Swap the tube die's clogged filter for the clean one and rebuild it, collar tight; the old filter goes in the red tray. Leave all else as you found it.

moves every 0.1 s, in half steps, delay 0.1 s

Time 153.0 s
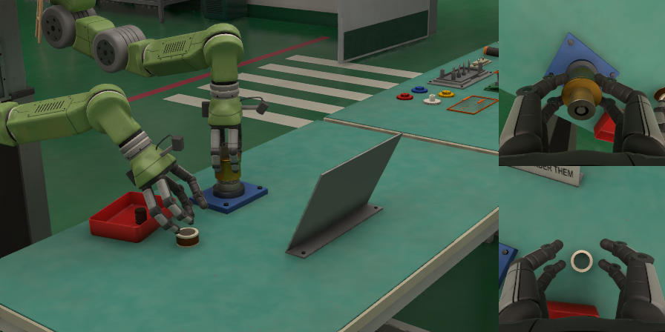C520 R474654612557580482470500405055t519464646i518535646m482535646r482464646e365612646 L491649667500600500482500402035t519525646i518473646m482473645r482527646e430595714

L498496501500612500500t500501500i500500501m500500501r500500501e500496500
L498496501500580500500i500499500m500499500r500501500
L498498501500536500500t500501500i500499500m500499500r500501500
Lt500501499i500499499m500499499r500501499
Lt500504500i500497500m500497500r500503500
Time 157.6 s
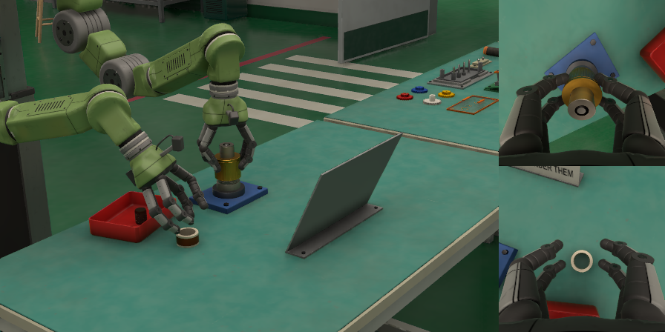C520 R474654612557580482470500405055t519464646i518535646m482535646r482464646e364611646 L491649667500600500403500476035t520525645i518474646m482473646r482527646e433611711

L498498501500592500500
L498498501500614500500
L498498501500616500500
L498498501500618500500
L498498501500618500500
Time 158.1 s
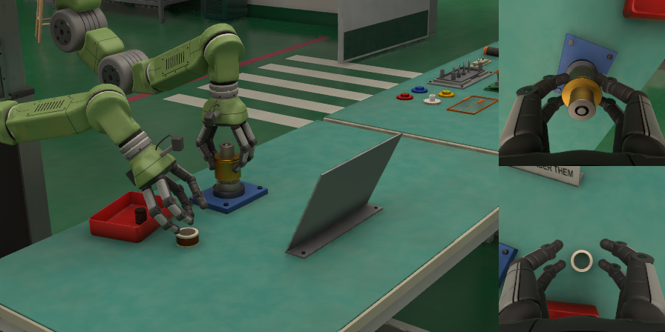C520 R474654612557580482470500405055t519464646i518535646m482535646r482464646e364611646 L491649667500600500411500546035t520525645i518474646m482473646r482527646e432609712

L498498501500616500500
L498498501500616500500
L498498501500616500500
L498498501500616500500
L498498501500616500500
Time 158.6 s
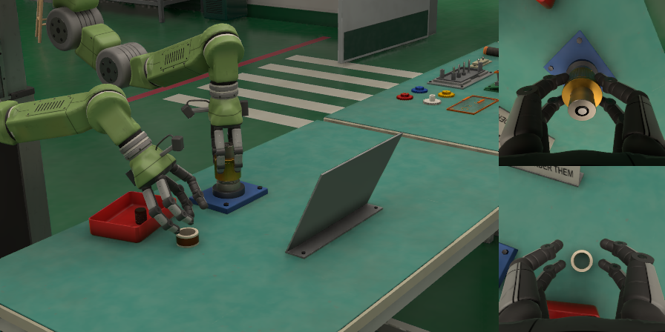C520 R474654612557580482470500405055t519464646i518535646m482535646r482464646e364611646 L491649667500600500494500600035t520525645i518474646m482473646r482527646e431605713

L498498501500616500500
L498498501500618500500
L498498501500618500500
L498498501500616500500
L498498501499616498500t498470487i501545476m501545476r501454475
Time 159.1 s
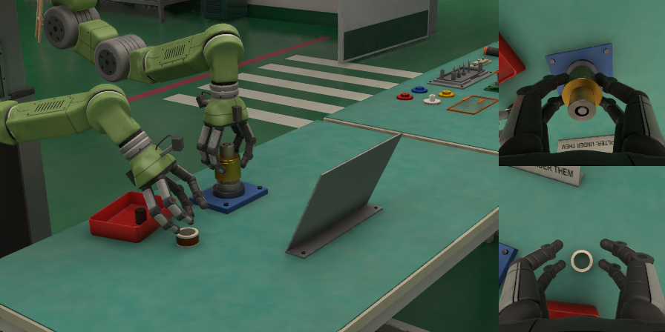C520 R474654612557580482470500405055t519464646i518535646m482535646r482464646e364611646 L491649667499600500583501556035t520525645i518474646m482473646r482527646e431600713

L498498501499618498500i501545476m501545476r501454475
L498498501500618500500i501545476m501545476r501454475
L498498501500616500500i501545476m501545476r501454475
L497498499500616500500i501545476m501545476r501454475
L497498499499616498500i501545476m501545476r501454475e500496500
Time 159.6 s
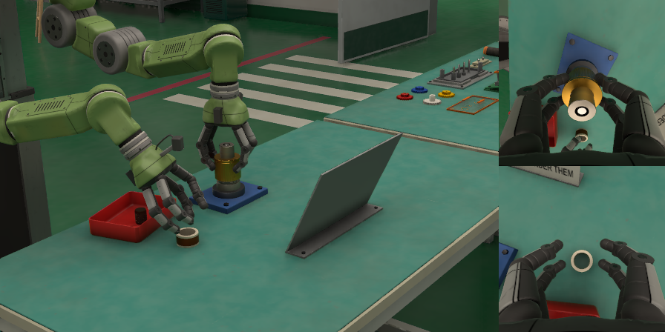C520 R474654612557580482470500405055t519464646i518535646m482535646r482464646e364611646 L491649667499600500590500457035t520525645i518474646m482473646r482527646e430596714

L497498499499616498500i502545476m502545476r502454475e500502500
L497498499500618500500i502545476m502545476r502454475e502504499
L497498499500618500500i502545476m502545476r502454475
Re502498499 L498498501500616500500i502545476m502545476r502454475e500502500
L496498501500616500500t499477491i501536484m501536484r501463484
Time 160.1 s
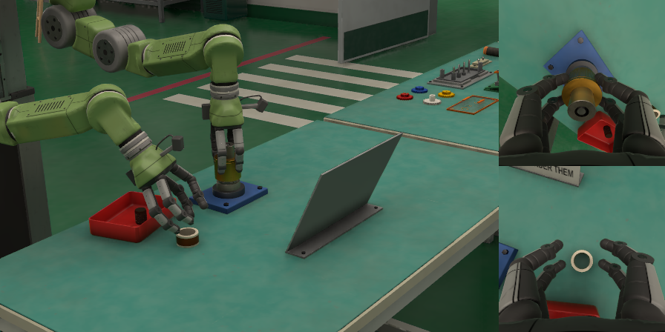C520 R474654612557580482470500405055t519464646i518535646m482535646r482464646e365611646 L491649667500600500509500400035t520525645i518474646m482473646r482527646e430595714

L496498501500616500500t499492498i501513497m501513497r501486497
L496498501500610500500t500501500i500500501m500500501r500500501
L496498501498572501500t500501500i500499500m500499500r500501500
Lt500501499i500499499m500499499r500501499
L498500501500506500500t500502499i500500499m500498499r500501499
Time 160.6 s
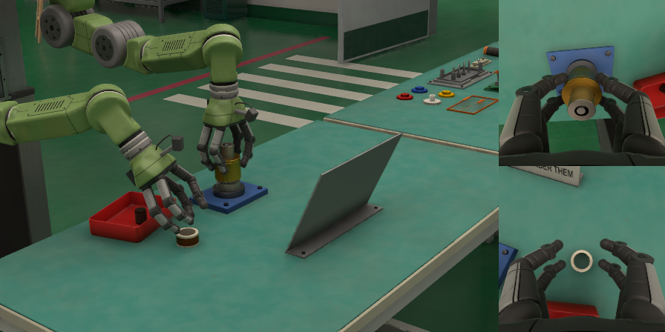C520 R474654612557580482470500405055t519464646i518535646m482535646r482464646e364611646 L491649667500600500427500432041t520528646i518471647m482471647r482529647e430592714

Lt499505500i500496500m500495500r500505500
Lt499507501i500495500m500494500
L498498501500492500500t498505502i500495501m500496501
L498498501500452500500t499502501i500498500
L498498501499412498500r500501500
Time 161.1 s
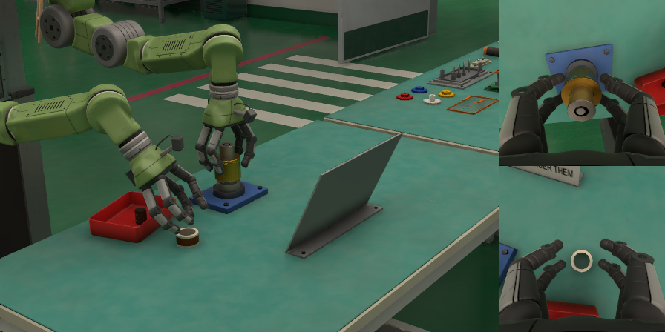C520 R474654612557580482470500405055t519464646i518535646m482535646r482464646e365611646 L490649667500600500426500433053t519535646i518466646m482466646r482534646e430592714

L498500501500388500500
L498500501500384500500
L500498500500384500500
L498498501500384500500
L498498501500382500500
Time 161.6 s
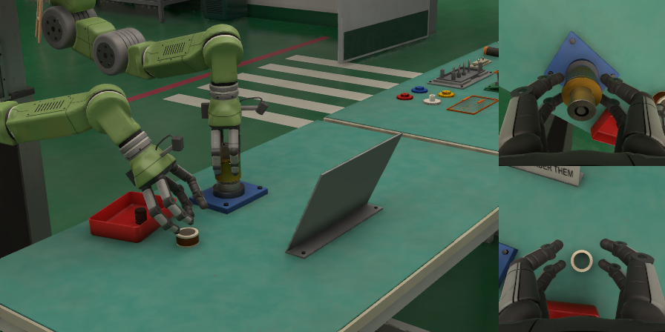C520 R474654612557580482470500405055t519464646i518535646m482535646r482464646e365611646 L491649667500600500508500400053t519535646i518465646m482465647r482534646e430597714

L498500501500382500500
L498498501500384500500
L498498501500384500500
L499498503502384499500
L498498501500384500500
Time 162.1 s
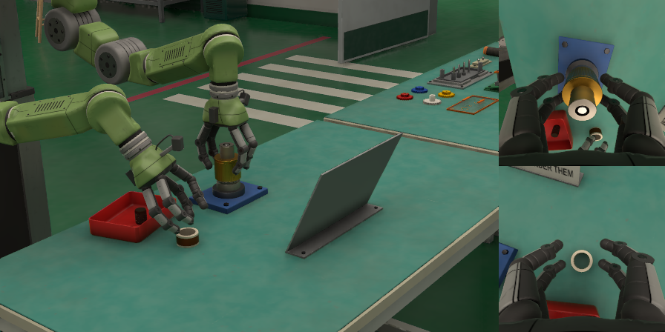C520 R474654612557580482470500405055t519464646i518535646m482535646r482464646e364611646 L491649667500600500590500456053t519535646i518465646m482465647r482534646e431603713

L498500501500384500500
L498500501500384500500
L498500501500384500500
L498498501500384500500
L498498501500382500500e503508497
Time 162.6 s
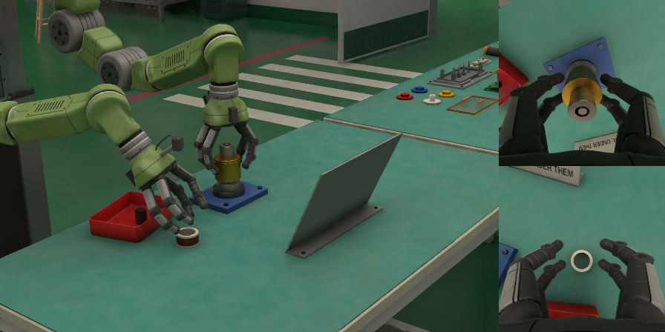C520 R474654612557580482470500405055t519464646i518535646m482535646r482464646e364611646 L491649667500600500584500555053t519535646i518465646m482465647r482534646e432608712

L498498501500382500500
L498498501500384500500e504500499
Re502506499 L498498501500384500500e502494499
L498498501500384500500
L498500501500384500500e502502499
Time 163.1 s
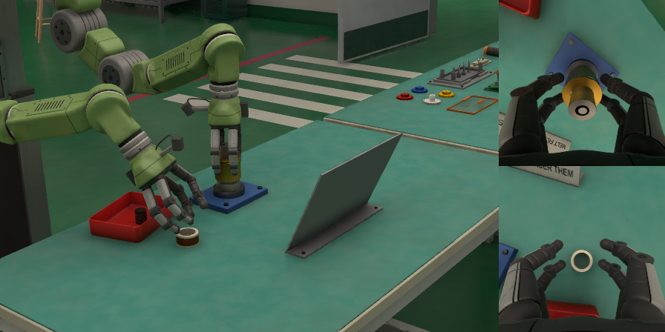C520 R474654612557580482470500405055t519464646i518535646m482535646r482464646e364611646 L491649667500600500496500600053t519535646i518465646m482465647r482534646e432609712

L500498500500384500500e502498499
L498500501500382500500e502498499
L497500503500382500500e502502499
L496498501499382498500t500498500i500502500m500503500r500498500
L498498501499384498500t500495500i500505500m500505500r500495500
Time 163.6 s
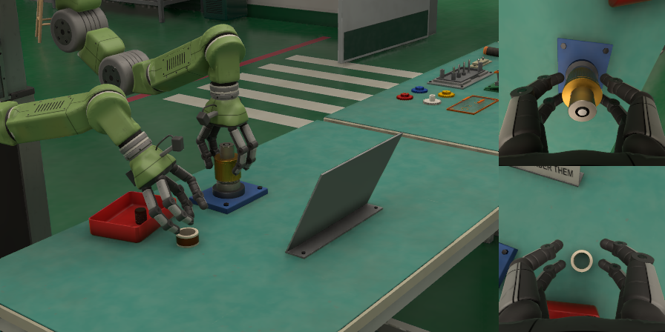C520 R474655612557580482470500405055t519464646i518535646m482535646r482464646e364611646 L491649667500600500412499547053t519535646i518465646m482465647r482534646e432609712

L498498501500392500500m500505500
L498498501500430500500t500495500i500504500m500505500r500495500
L498498501500470500500t500495500i500504500m500505500r500495500
Lt500495500i500504500m500502500r500495500
Lt500495499i500508499m500509498r500492499
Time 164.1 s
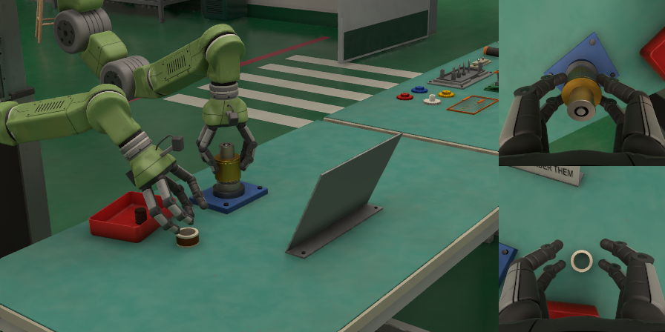C520 R474654612557580482470500405055t519464646i518535646m482535646r482464646e364611646 L491649667500600500403500476042t519529647i518470646m482470647r482529646e433612711

L498500501500506500500t500482494i500527491m500529490r500473491
L498500501500526500500t500470487i500543479m500545478r500458479
L498498501500548500500t499474489i500538483m500539482r500462482
L498498501500560500500t499474489i500538483m500539482r500462482
L498498501500562500500t499471487i500542479m500542478r500458478
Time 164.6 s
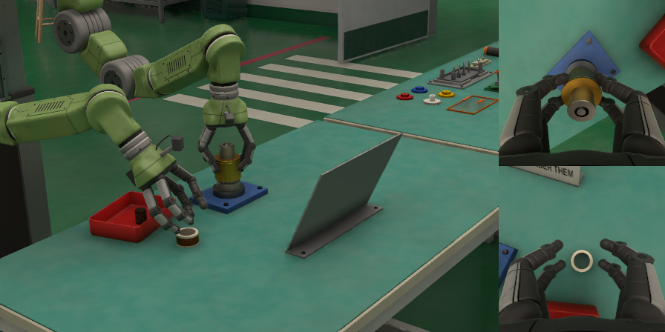C520 R474654612557580482470500405055t519464646i518535646m482535646r482464646e364611646 L491649667500600500400500492036t520525646i518473646m482473646r482526646e433612711

L498498501500564500500t499468485i500545475m500546474r500454474
L498498501500562500500
L498498501500494500500i500546475m500545475
Lm500542477r500455475
hold
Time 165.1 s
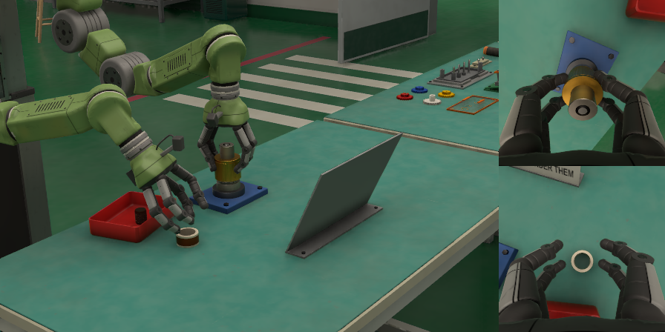C520 R474654612557580482470500405055t519464646i518535646m482535646r482464646e365611646 L491649667500600501404500527035t524524645i518473646m482477645r482525645e433611712

hold
Lt495469485i501546476m501542477r501457476
hold
L497498497500512500500i501546475m501542477r501456476
L497498497500524500500i501547475m501542477r501456476
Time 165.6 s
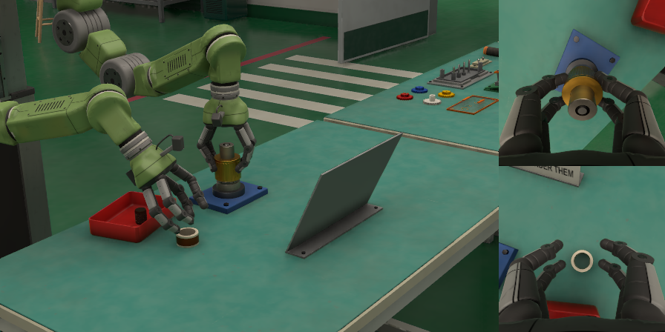C520 R474654612557580482470500405055t519464646i518535646m482535646r482464646e365611646 L491649667500600500402500522036t523525645i518473646m482476646r482525646e433611712

L495498497500522500500i502547475m502542477r502456476
Li502547475m502542477r502456476
Lt494469485i502547474m502542477r502456475
L495498497i502547474m502542477r502456475
L496498501500500500500i502547474m502542477r502456476
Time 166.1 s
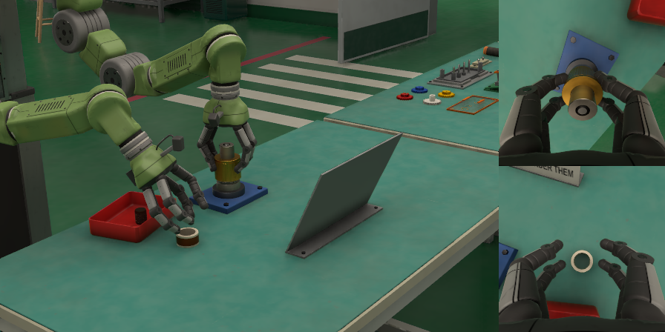C520 R474654612557580482470500405055t519464646i518535646m482535646r482464646e365611646 L491649667500600500404499530036t523524645i518472646m482476646r482525645e433611712

Li502547474m503542477r503456476
Li503547475m503542477r503456476
Li503547474m503542477r503456475
L498498501500500500500i503547474m503542477r503456475
Li503547475m503542477r503456476
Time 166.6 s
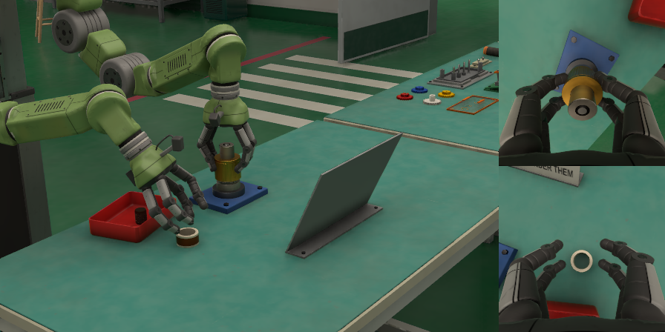C520 R474654612557580482470500405055t519464646i518535646m482535646r482464646e364611646 L491649667499600500404499527036t523525645i518472646m482476646r482525645e433611712

Li503546475m503542478r503456476
Li503546475m504542477r503456475
Li504546474m504542477r504456475
Lt498482494i502526491m502523492r502476491
R496498501 L496498499500506500500t500501500i500501500m500501500r500499500
R496496501 L495498497502504499500i500499500m500499500r500501500
L495500497502496499500t499502500i500499500m500499500r500501500e499496498
